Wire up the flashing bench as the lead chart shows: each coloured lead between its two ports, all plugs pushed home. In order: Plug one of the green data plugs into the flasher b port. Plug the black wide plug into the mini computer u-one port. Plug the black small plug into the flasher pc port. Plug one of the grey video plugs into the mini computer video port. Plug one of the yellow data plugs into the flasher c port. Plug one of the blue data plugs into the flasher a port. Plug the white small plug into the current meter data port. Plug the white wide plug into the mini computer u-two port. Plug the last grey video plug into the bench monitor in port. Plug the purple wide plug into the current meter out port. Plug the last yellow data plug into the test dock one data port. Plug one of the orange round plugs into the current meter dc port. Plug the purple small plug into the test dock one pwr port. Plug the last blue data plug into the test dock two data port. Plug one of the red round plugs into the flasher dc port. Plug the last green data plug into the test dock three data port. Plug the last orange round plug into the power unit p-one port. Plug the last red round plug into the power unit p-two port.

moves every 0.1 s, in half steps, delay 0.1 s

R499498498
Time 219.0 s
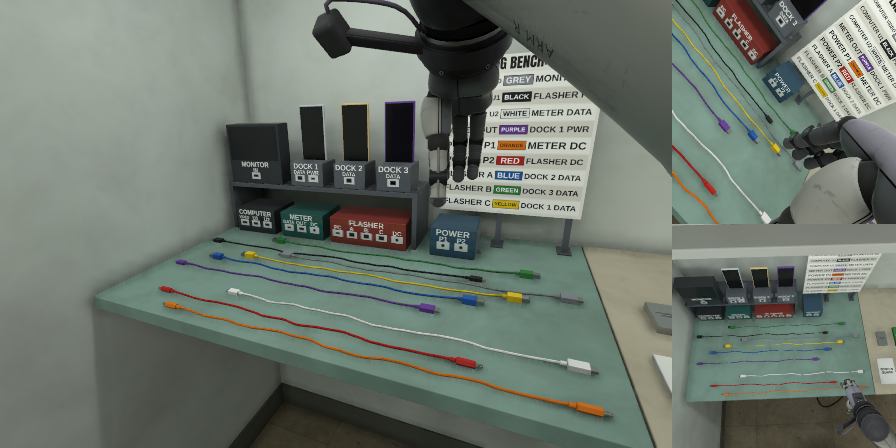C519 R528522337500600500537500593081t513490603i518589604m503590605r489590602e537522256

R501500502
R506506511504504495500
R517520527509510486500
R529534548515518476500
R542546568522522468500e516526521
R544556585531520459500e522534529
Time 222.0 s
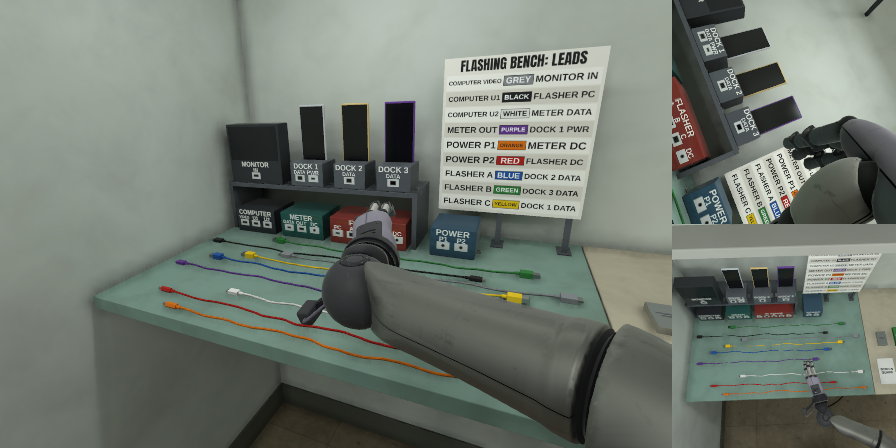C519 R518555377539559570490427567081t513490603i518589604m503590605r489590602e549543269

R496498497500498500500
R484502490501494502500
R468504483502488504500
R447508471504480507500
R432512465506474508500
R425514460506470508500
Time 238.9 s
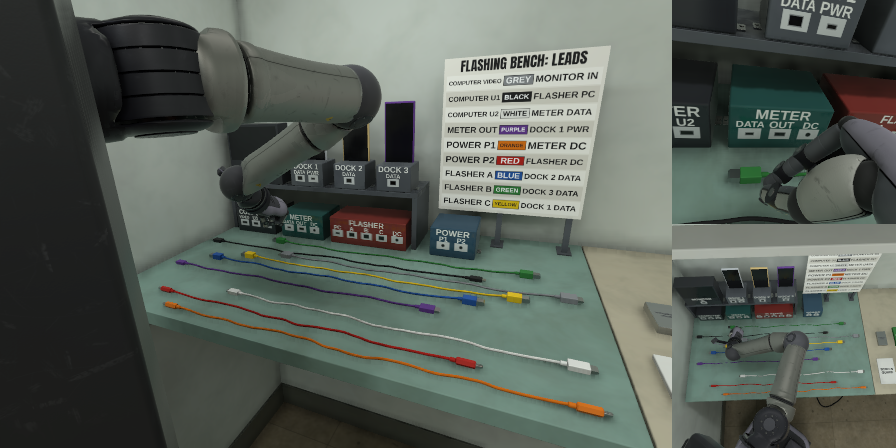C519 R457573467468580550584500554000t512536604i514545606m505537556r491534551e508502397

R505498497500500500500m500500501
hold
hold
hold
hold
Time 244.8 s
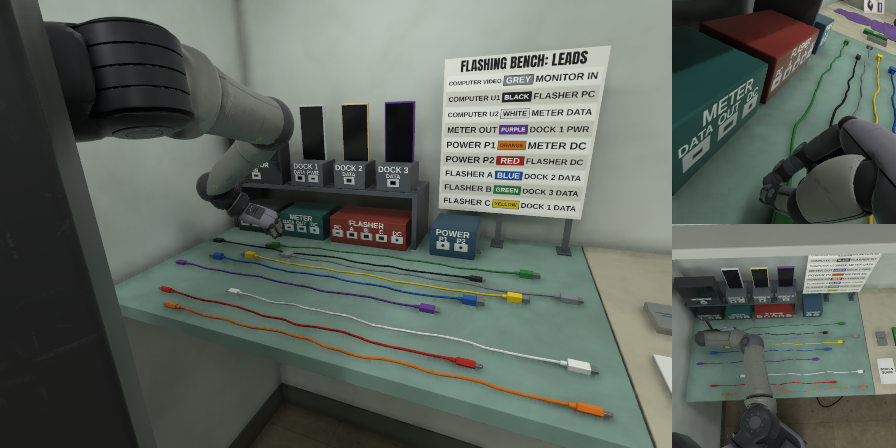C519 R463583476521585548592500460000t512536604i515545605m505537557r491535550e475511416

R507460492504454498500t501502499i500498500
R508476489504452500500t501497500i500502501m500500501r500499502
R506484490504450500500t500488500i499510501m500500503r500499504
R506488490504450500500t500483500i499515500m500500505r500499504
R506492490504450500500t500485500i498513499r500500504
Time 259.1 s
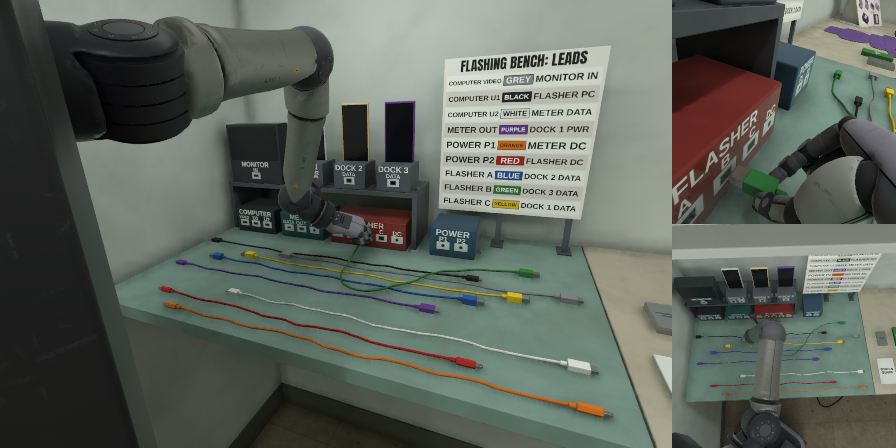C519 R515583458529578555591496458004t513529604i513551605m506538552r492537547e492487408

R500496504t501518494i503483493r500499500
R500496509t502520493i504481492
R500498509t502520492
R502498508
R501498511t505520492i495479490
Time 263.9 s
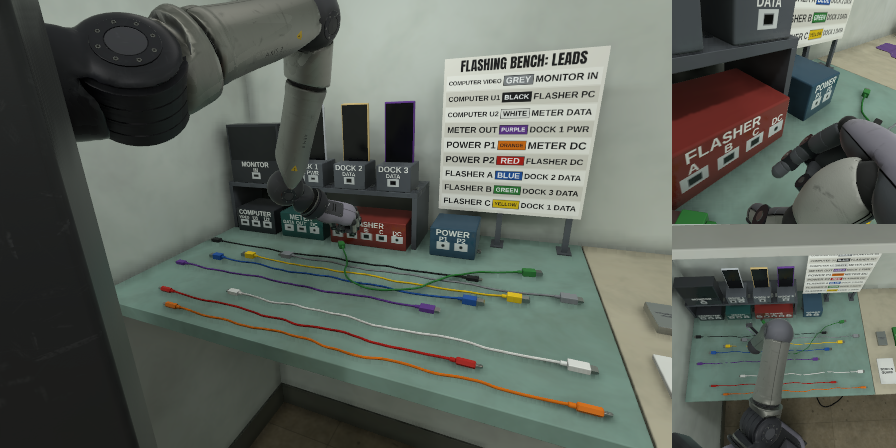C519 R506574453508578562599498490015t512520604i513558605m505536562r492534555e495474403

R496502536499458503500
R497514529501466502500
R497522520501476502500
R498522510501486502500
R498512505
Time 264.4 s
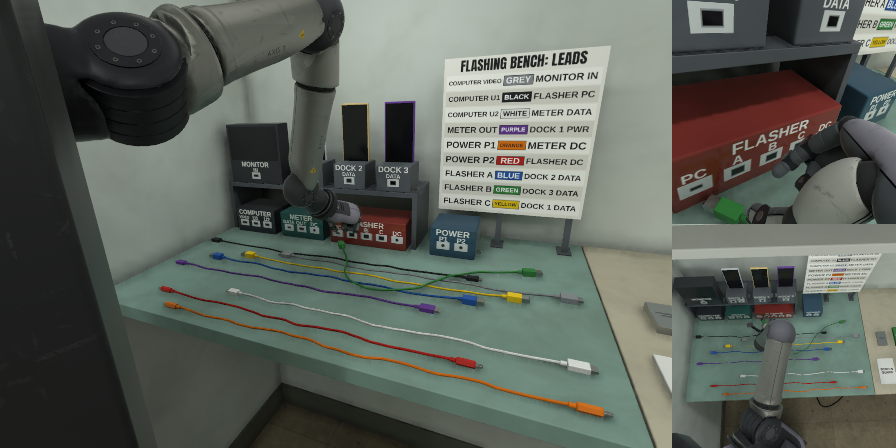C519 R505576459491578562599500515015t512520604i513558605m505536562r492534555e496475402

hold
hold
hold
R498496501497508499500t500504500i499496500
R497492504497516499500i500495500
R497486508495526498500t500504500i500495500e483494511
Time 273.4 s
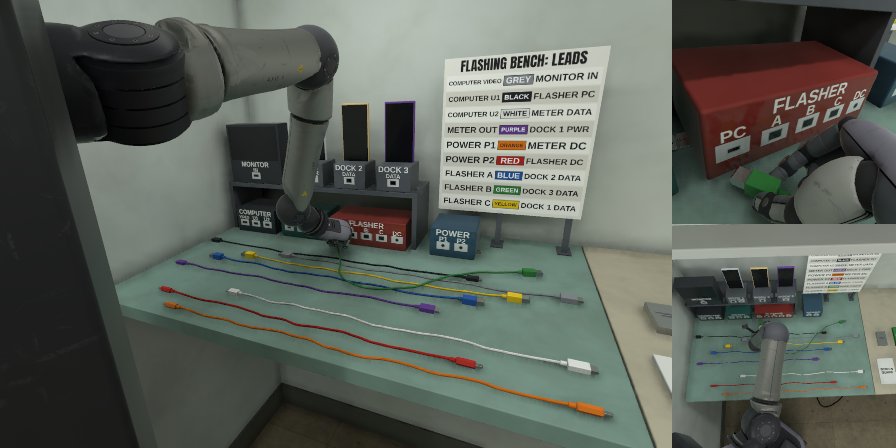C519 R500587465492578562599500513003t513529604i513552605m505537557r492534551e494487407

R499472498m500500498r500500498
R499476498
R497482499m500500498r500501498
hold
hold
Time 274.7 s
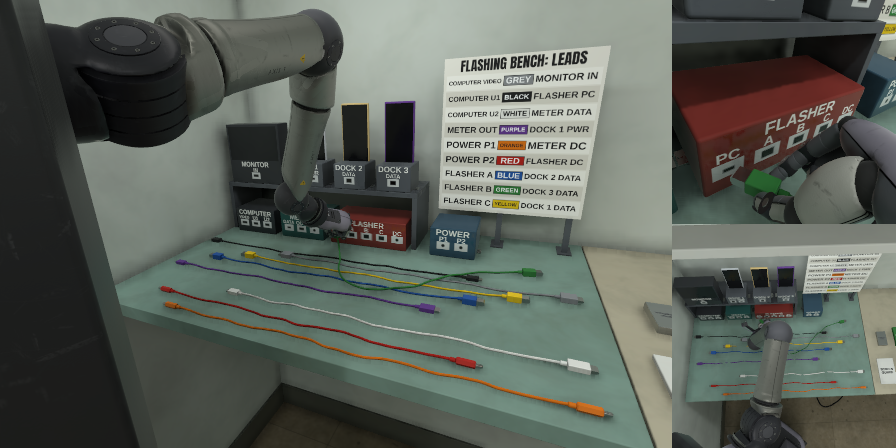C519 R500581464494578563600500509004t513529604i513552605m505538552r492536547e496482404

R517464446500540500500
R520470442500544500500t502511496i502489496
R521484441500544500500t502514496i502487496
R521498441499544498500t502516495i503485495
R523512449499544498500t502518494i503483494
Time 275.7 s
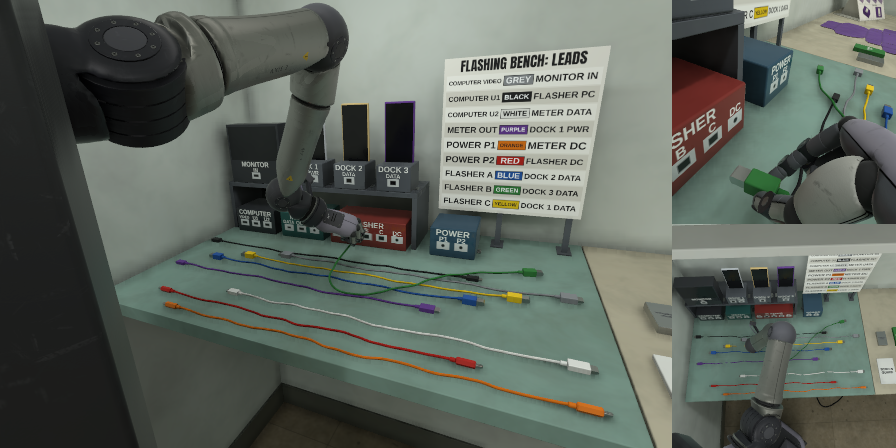C519 R511579448526578557591500459004t514529604i514552605m505538552r492536547e498482403

hold
R500498500
hold
hold
hold
R502510512503500496500
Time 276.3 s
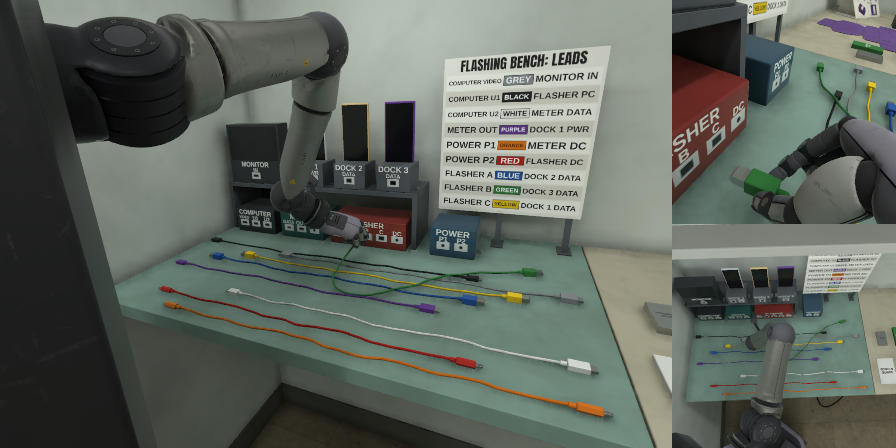C519 R512581449527578557591500458004t514529604i513551605m505538552r492536547e497484403

R504518525503498494500
R508520532
R510512531
R507504521
R504498512
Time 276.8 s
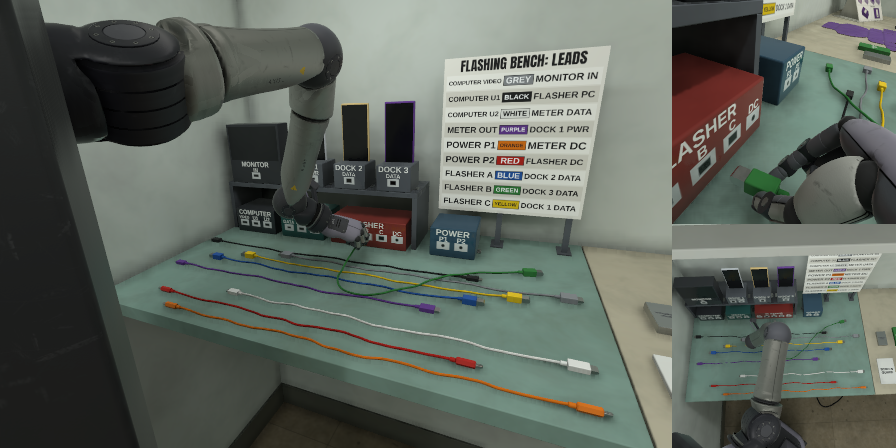C519 R513583454528576558591498458004t514529604i513551605m505538552r492536547e495487406

hold
hold
hold
R501498502502500499500
R502498504
R504498507501500497500
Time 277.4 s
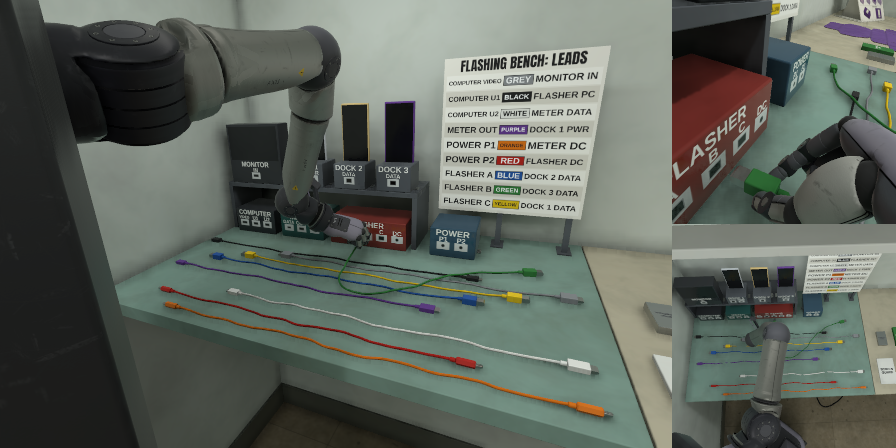C519 R514583455528576558591498458004t514529604i513551605m505538552r492536547e495488406

R504498507
R504498507
R504498507
R503498505
R503498505
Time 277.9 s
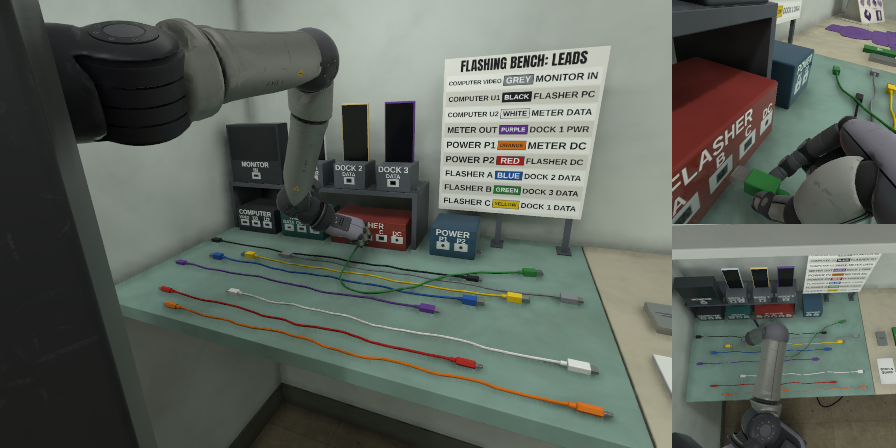C519 R515583457529576558591497458004t514529604i513551605m505538552r492536547e494488407

hold
hold
hold
hold
R499498503t501515495i502486495m500500501
R498498505t502519493i503482493
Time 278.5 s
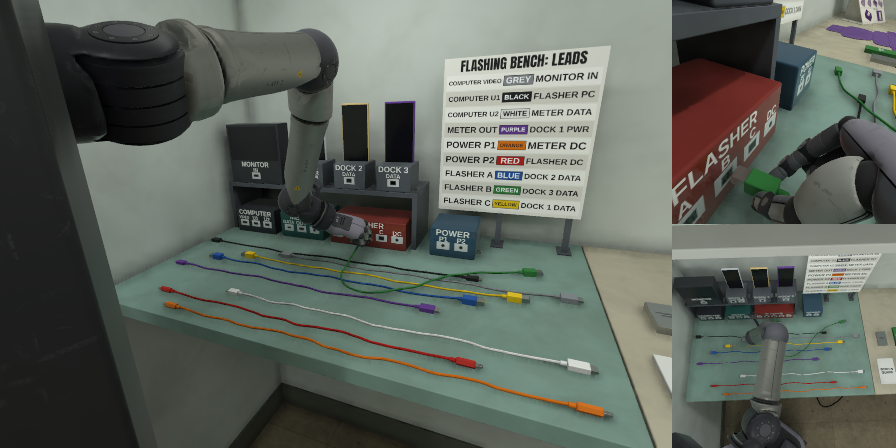C519 R515583458529576558591497458004t514529604i513551605m505538552r492536547e494488407

R500498509t502520492i503481492
R500498509
R500498509
R501498511
R502498512t503523490i505477490
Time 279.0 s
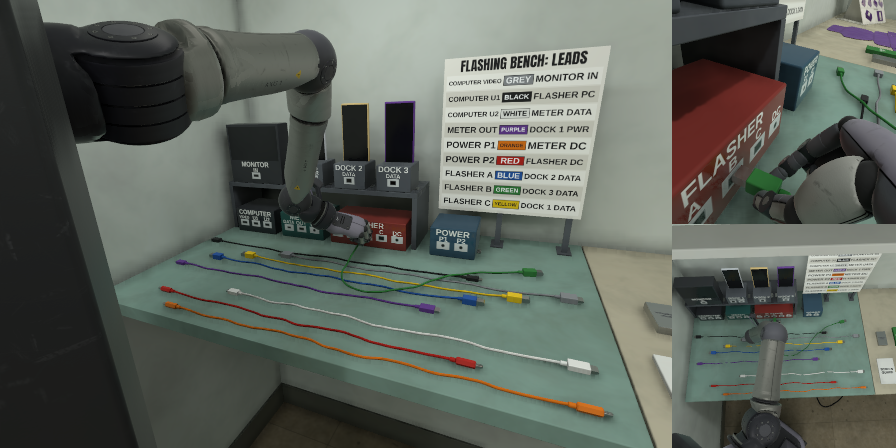C519 R515583459529576558591497458002t513530604i513551605m505538553r492536547e493489408

R503498514502500499500t504526487i506473487
R503498514t505530484i506470483m500500499
Rt506533481i507467480
Rt507536478i508464477
Rt508537476i509462475
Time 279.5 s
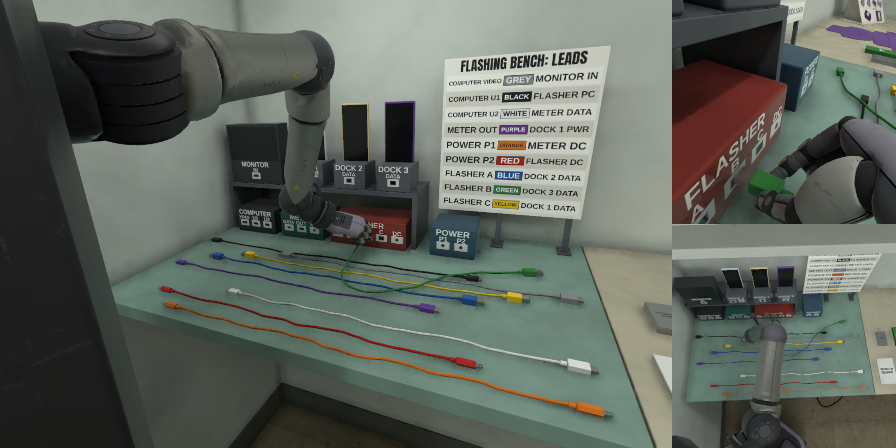C519 R516583460530576558591497458001t512531604i513551605m505538552r492536547e492489408

hold
hold
R503500514
R502500517
R503498519
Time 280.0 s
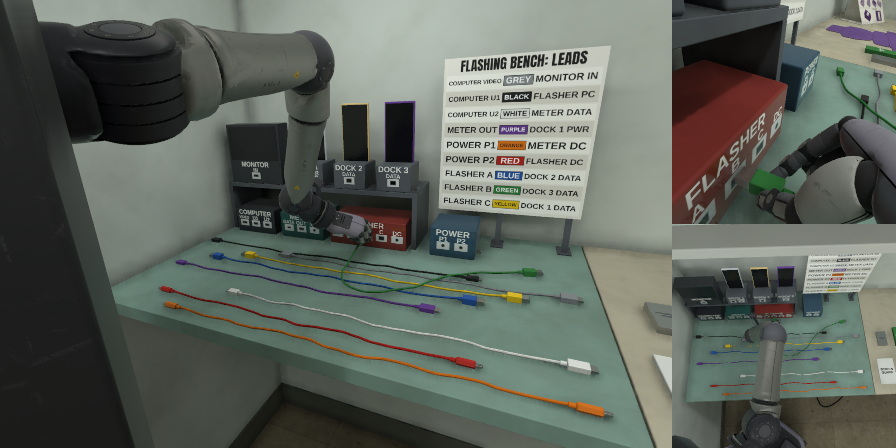C519 R516583460530576558591497458001t511532603i513552605m505538552r492536547e492489408

R503498519
R503500519t509535478i509461474
hold
R500500509
hold
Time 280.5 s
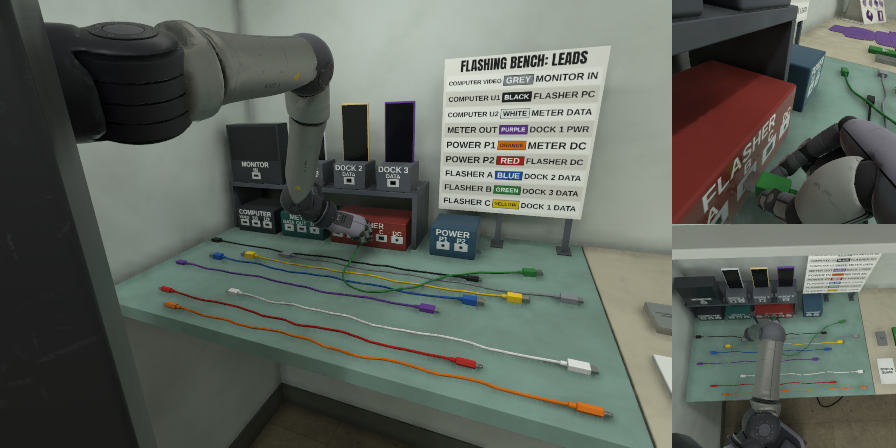C519 R516584462530576558591497458000t511532603i513552605m505538552r492536547e492490409

hold
hold
R495496496t509531482i508465479
R492496489t509528485i507468483
R488498481t508525487i506470485
R487498475t506522490i505474488
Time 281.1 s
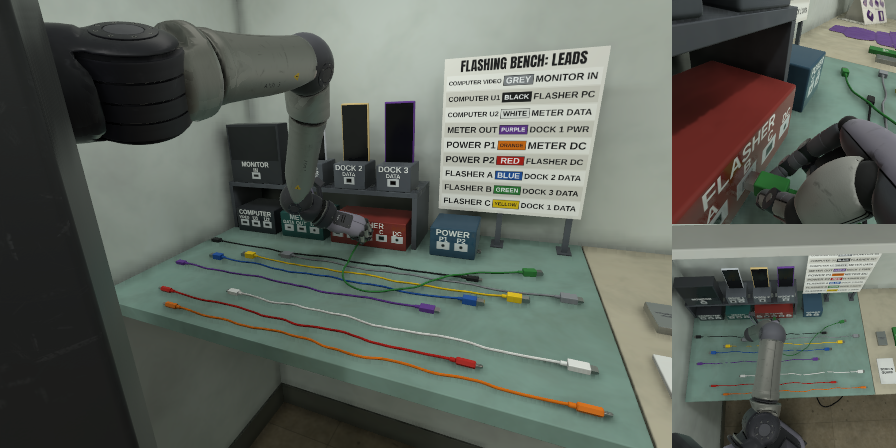C519 R516583462529575559591497458001t513531603i513552605m505538552r492536547e492489409

R487496471t503515494i503482493r500501499
R488498472t499508497i502488496
R490498481t497508497
hold
Ri502489496r500500501
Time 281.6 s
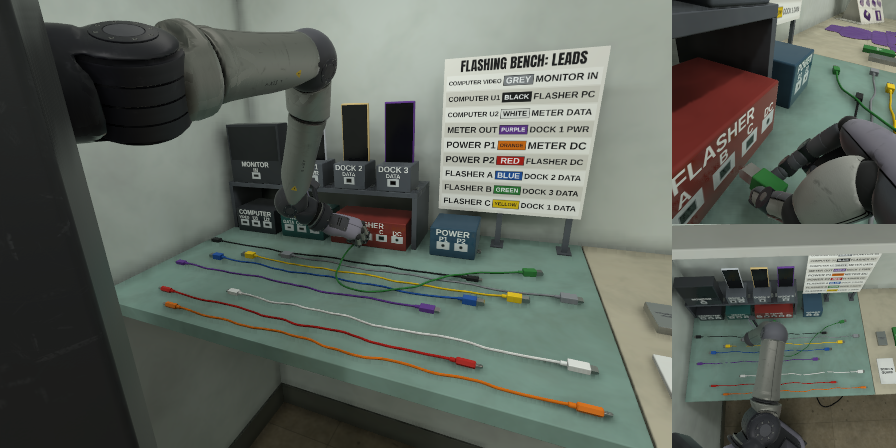C519 R514583457529575559591497458003t517529604i513552605m505538552r492537546e493488408

R499498498
hold
hold
R500500496495492496500
R503500494494484492500
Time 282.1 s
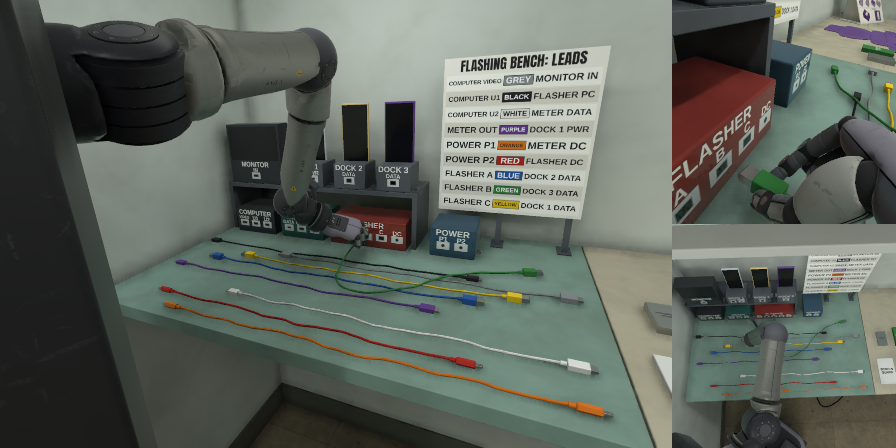C519 R513583457529575559591497458003t515529604i513551605m505538552r492537547e493488407

R504500491489478488500e502500499
R504500491489478488500
R503500494493484490500
R504500500
R503498505
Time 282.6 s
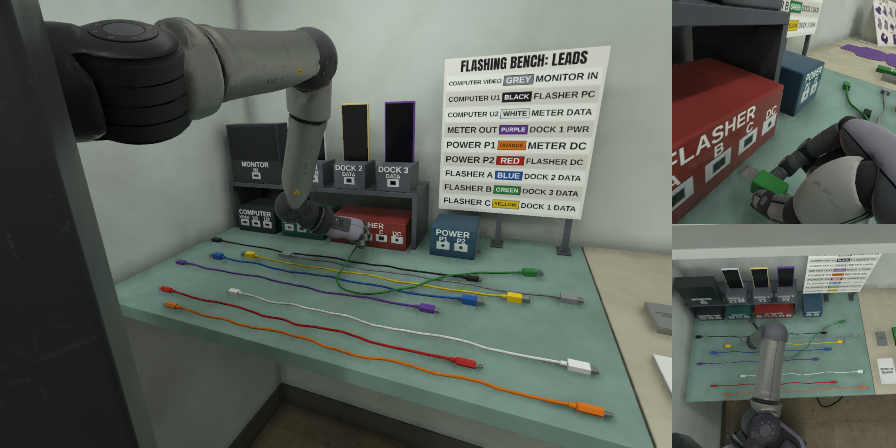C519 R514584455528577558595489470003t515529604i513551605m505538552r492537547e493488407

R501498506
R500498504t499510498
hold
hold
hold
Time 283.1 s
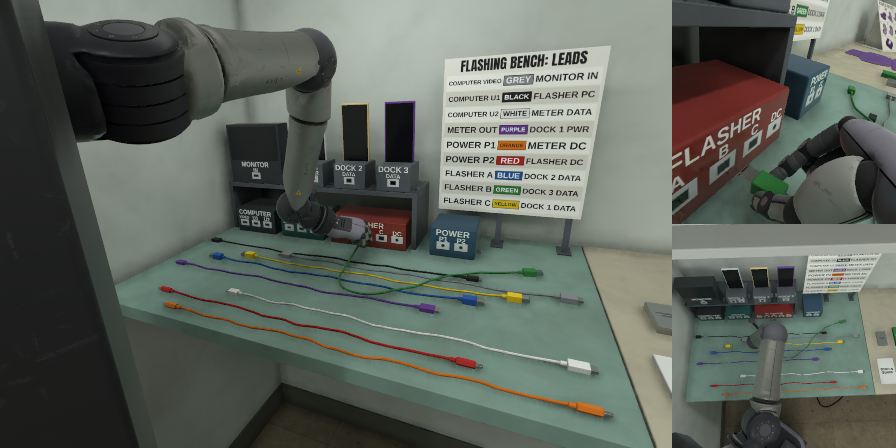C519 R515584456527577558595488471004t514528605i513551605m505538552r492537547e493488408

hold
R501498502505504506500
R505498504510508511500
R506498508510508511500
R506498508
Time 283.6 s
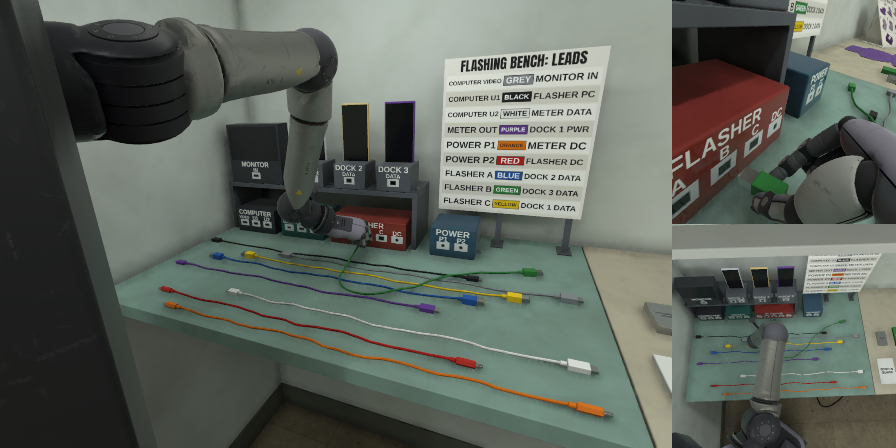C519 R515584457526576559595491469004t513528605i513551605m505538552r492537547e494488407

R504498507
R502498508
R501496506
R501496506
hold
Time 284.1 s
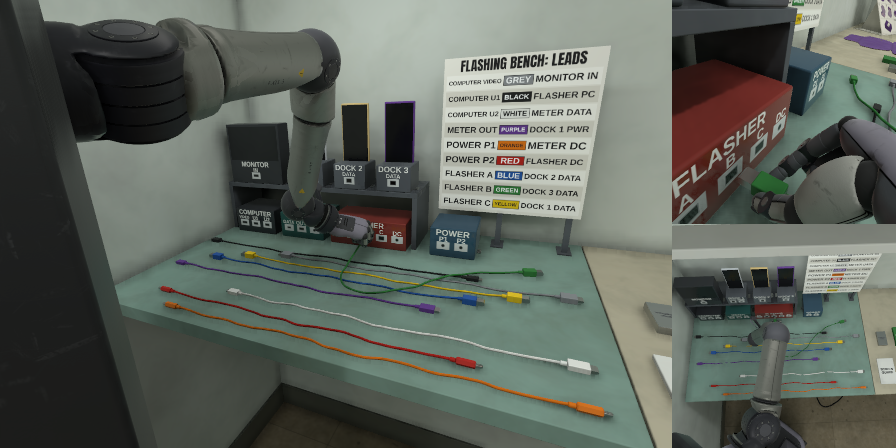C519 R516584459526575560594494467004t513528605i513551605m505538552r492537547e494489407

hold
hold
R499498503t502513495i502488496m500500501r500499500
R500498504t502519492i503482493
R500498509t502520492
R500498509i503481492
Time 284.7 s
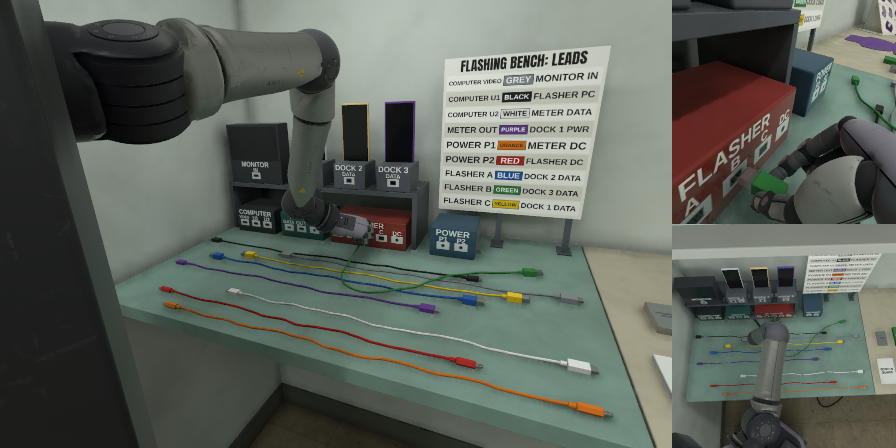C519 R516584460526575560594494467003t514529604i513551605m505538553r492536547e494489407

R501498511
R501498511t502521491i504478491
R502500512t503525488i505475488
R503500514t504529485i506471485
R503498514t506532483i507468482
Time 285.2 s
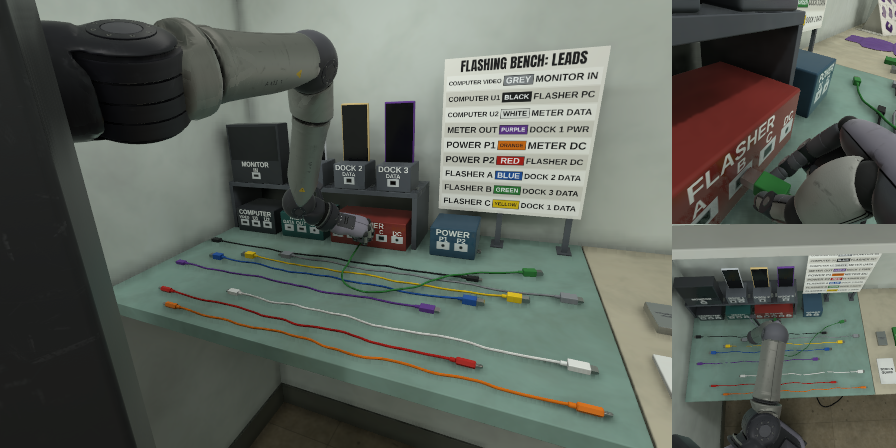C519 R517584461526576560594494467002t512530604i513551605m505538553r492536547e493489407

R503498514t507535479i508465478
Rt508538476i509462475
hold
Rt508537476
hold
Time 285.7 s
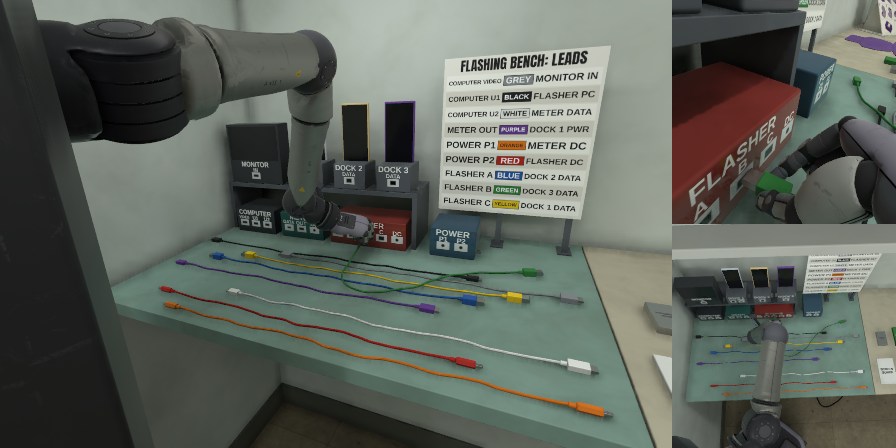C519 R517584461526576560594494467001t511531604i513551605m505538553r492536547e493489408

hold
R501500515
R500500518
R501500520
hold
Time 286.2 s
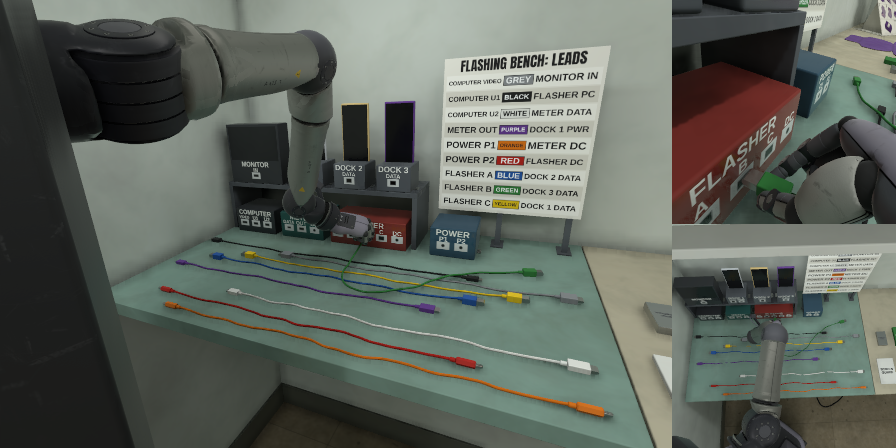C519 R517584461526576560594494467001t511531603i513552605m505538553r492536547e493489408

hold
hold
R502500512t507534479i508463477
R499500507t507530484i507467482
R498500501t506527486i506470485
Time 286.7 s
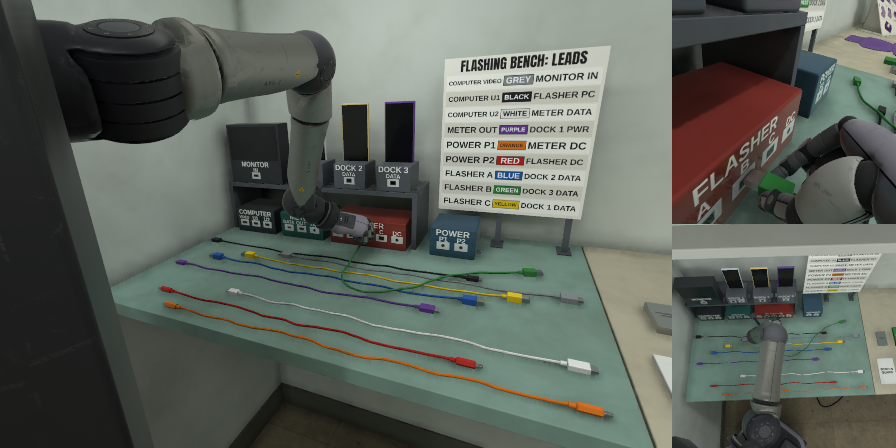C519 R517583461526576560594494466001t510532603i513552605m505538553r492536547e493489408

R496500497t505520492i504478491
R496498497t501507498i501492498
Rt500499500i500501500
Rt500499500i500502500
Rt500498499i500503499
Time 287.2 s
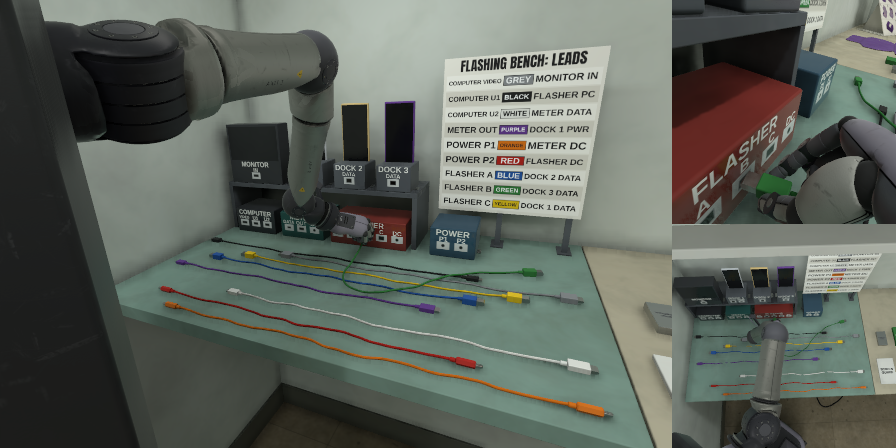C519 R516584461526575560594494467003t509530604i513553605m505538553r492536547e494489407

Rt500497499i500504499
Rt502491500i500506500m500499504r500499504
Rt503492501i500504501m500499506r500498505
Rt503495501i500500501m500499506r500498507
Rm500500505
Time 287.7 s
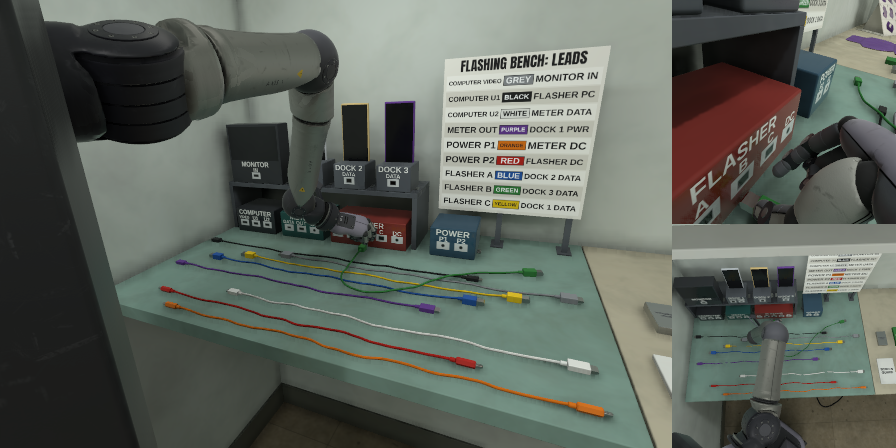C519 R516583461526575560594494467013t511523604i513560605m505537556r492535550e494489407

Rm500500504r500500503
Rm500500502r500500502
Rm500500502
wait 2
R496500493
R496500488
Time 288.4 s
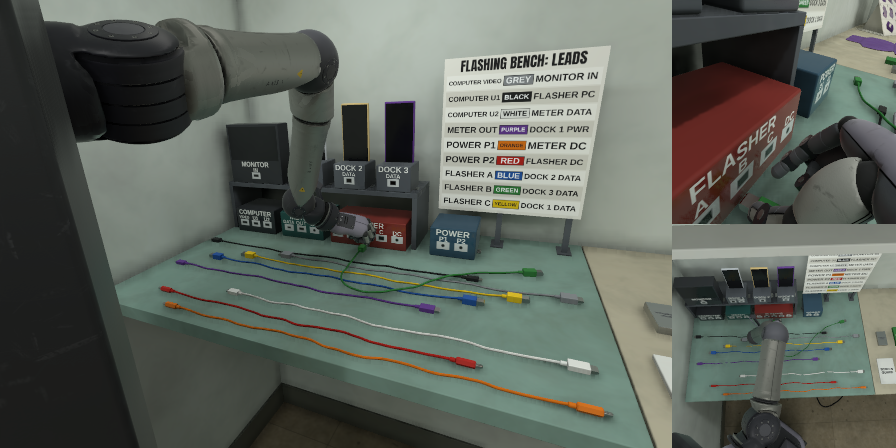C519 R516584461526575560594494467014t512521604i513558606m506536562r492534555e494489407

R496500484
R496500484
R496500488
hold
hold
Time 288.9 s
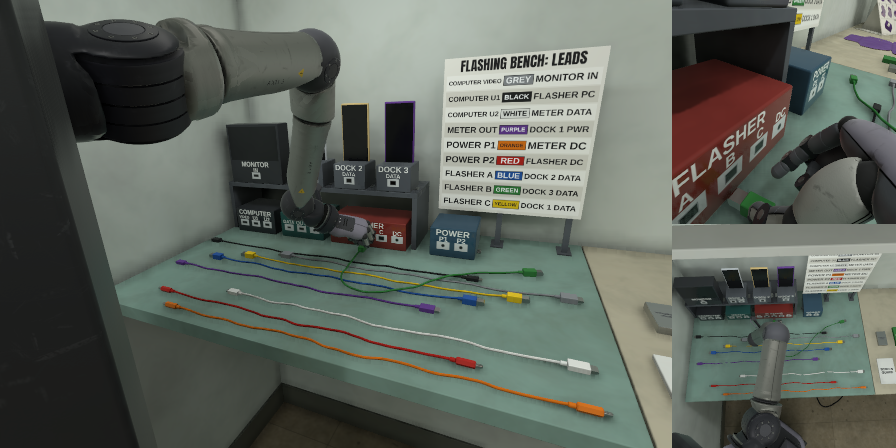C519 R516584458526575560594494467014t512521604i513558606m506536562r492534555e494489407

hold
Rt501503501i500495500
Rt500504501i500494500
Rt500504500i500494499
Rt500506500i500493500
Rt500506500i500494500
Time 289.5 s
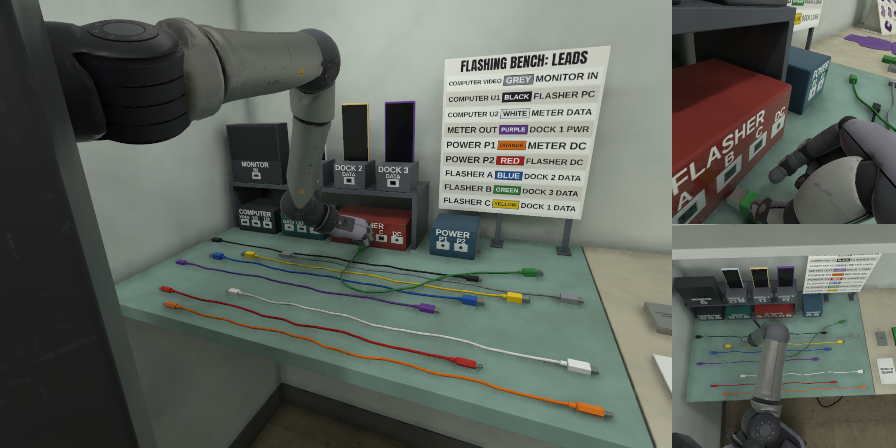C519 R516584458526575560594494467007t513525605i513552605m506536563r492534555e494489407

Rt500505500
Rt500505500i501493500
Rt500506499i501494499
hold
Rt500504500
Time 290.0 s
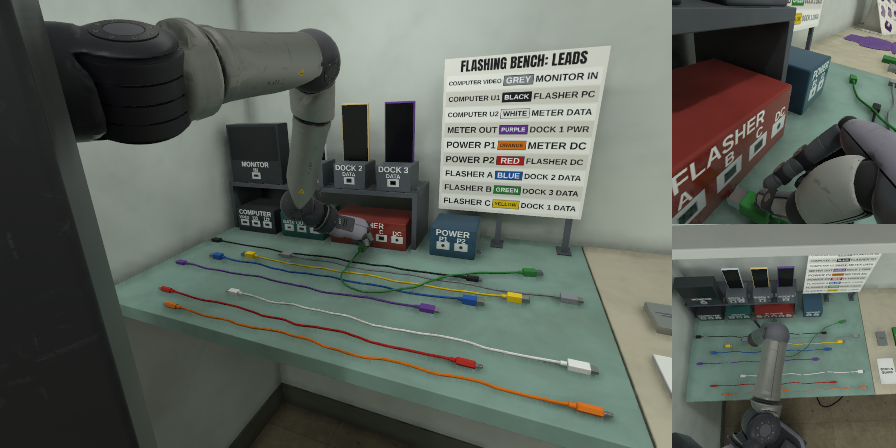C519 R516584458526575560594494467000t513533605i514544605m506536563r492534555e494489407

Rt501505498i501495498m500500499
Rt501506498i501494498m500500497r500500497
Rt500504498i500495498
Ri500496499m500500497
Ri501496499m500500497r500500498
Rr500501498
hold
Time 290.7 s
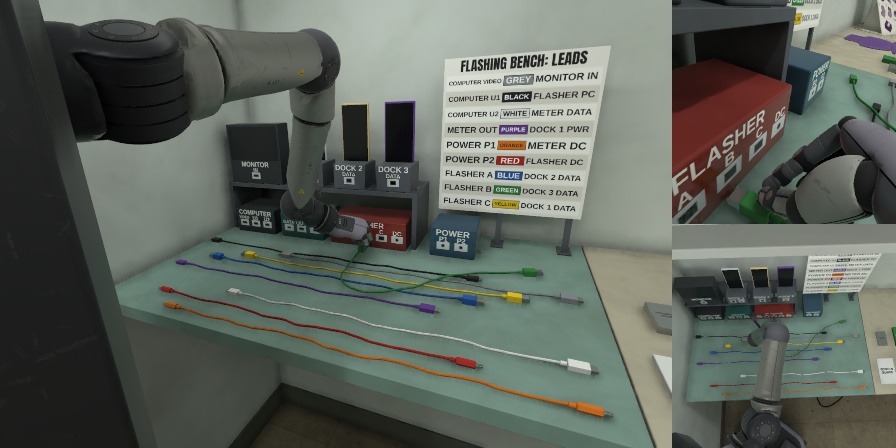C519 R516584458526575560594494467000t512534604i514543605m506537559r492534552e494489407

Rt500502499i500497499r500501500
Rt500496500i499504500m500500502r500500502
Rt500490500i498512500m500500504r500499504
Rt500488500i498515500m500500505r500499504
Ri499512500
hold
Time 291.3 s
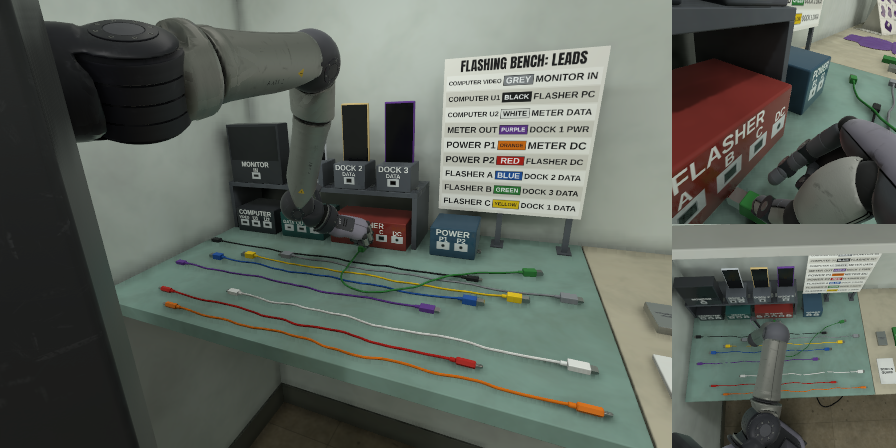C519 R516584458526575560594494467008t512524604i513554605m506536562r492534555e494489407

hold
hold
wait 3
R492488480
R482476462i500501500
R473462440
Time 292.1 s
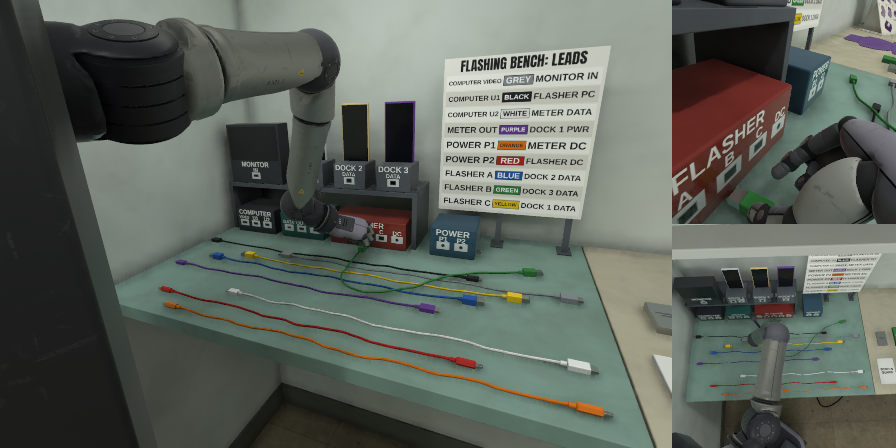C519 R516584458526575560594494467014t512521604i513557605m506537563r492534555e495488407

R469456428t500499500
R469458428
R475464439
R483476459
hold
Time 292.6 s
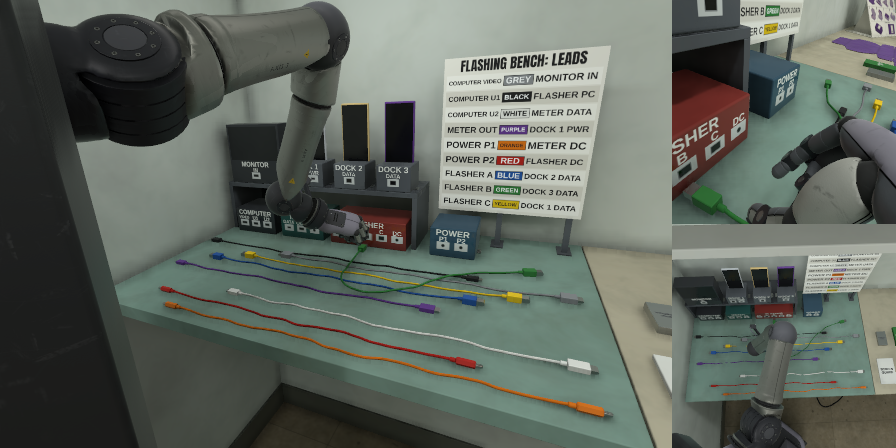C519 R510576445525575561594495467015t512520604i513558605m506537563r492534555e498480402

hold
hold
hold
R505502522500504504500
R512508545499508507500
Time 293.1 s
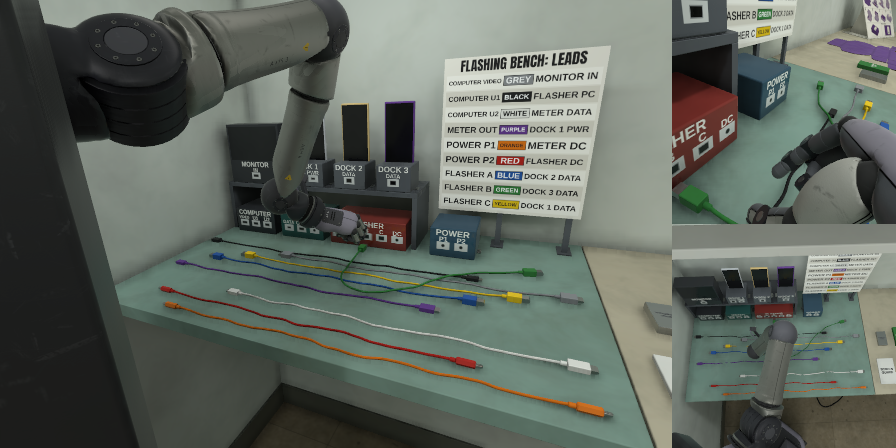C519 R510575443526575561594494467015t512520604i513558605m506537563r492534555e498478401

R519514562498512510500
R520514564498512510500
R512510545
R506504524500504504500
hold
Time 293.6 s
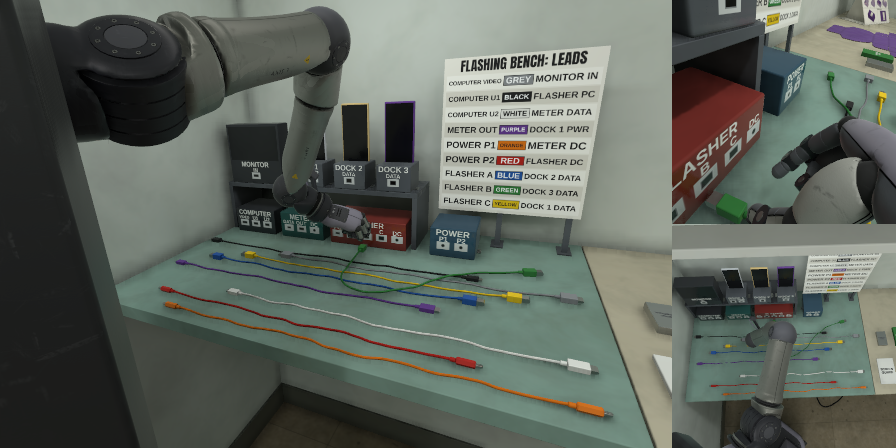C519 R513578453525577558592499461015t512520604i513558605m506537563r492534555e498482402

hold
hold
R504512512i500499500
R507526521t501504499i501495499m500500499r500500499
R509544527t501501500i500499500m499500500r500500501
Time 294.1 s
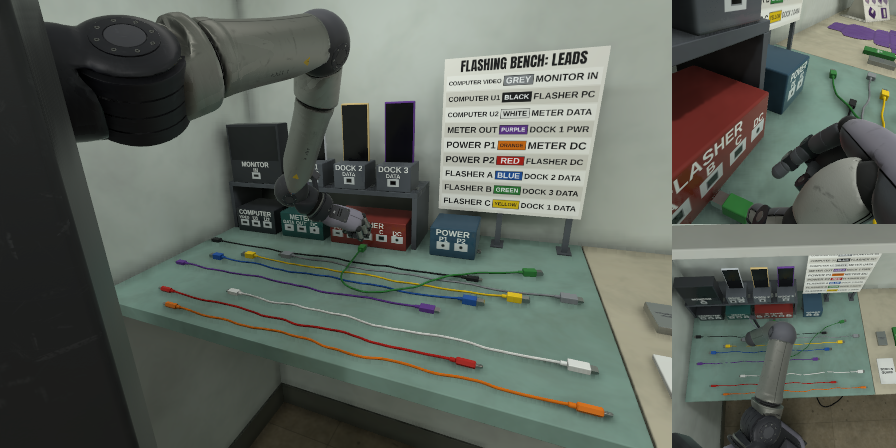C519 R513579455525577558592500461015t512520604i513558605m506537563r492534555e498483403

R509554525t501505499i501495499m500500499r500500499
R507552517t501509499i501492498m500500497r500500498
R502542508t499499501i499502501m500500501r500501500
R499526503t499497501i499505501m500500501r500500501
Rt499494501
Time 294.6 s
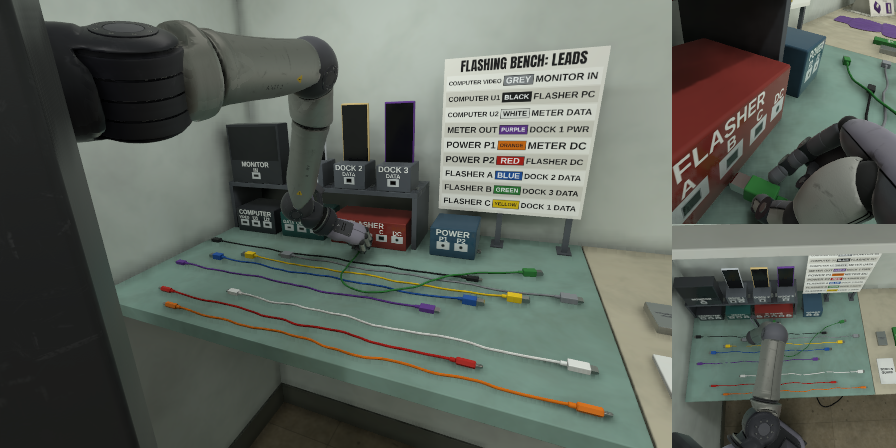C519 R515588459525577558592500460007t513525604i513553605m505536561r492534554e493491408

hold
R499500498
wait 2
Rt499504500i499496500
hold
Ri500496500
Rt500504500i501494500
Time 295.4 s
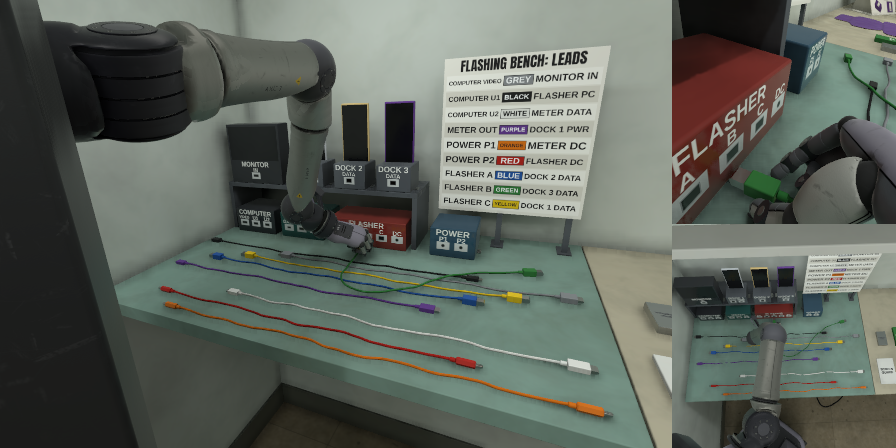C519 R515589459525577558592500461010t513524604i513556606m505537562r492534556e493492408

Ri501494500
Rt499503500i500494500
Rt499502500i500496499
Rt500510497i501488496m500500498r500500498
Rt501518493i503482492m500500497
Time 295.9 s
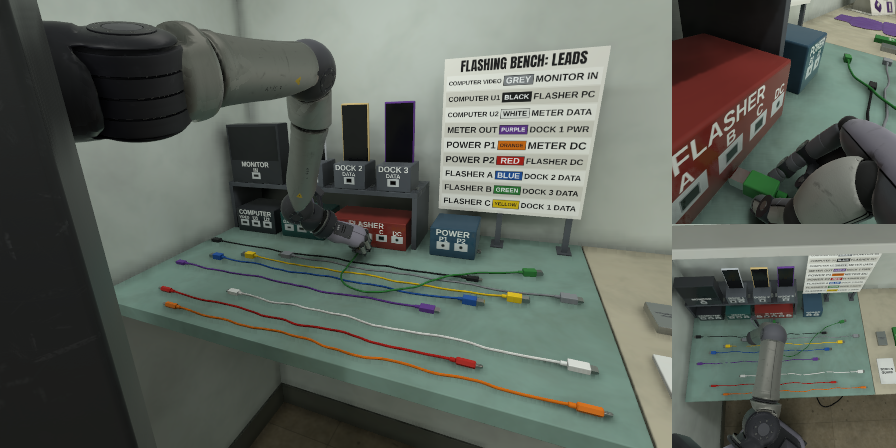C519 R515589459525577558592500461005t513526605i513551606m505537562r492534556e493492408

Rt502521492i504480491r500500497
R500498500t502522492i504479491m500500497
R499492498i504480491m500500497r500500498
R499486498t502521492r500500498
R499478498t501515495i503485495m500500497r500500498
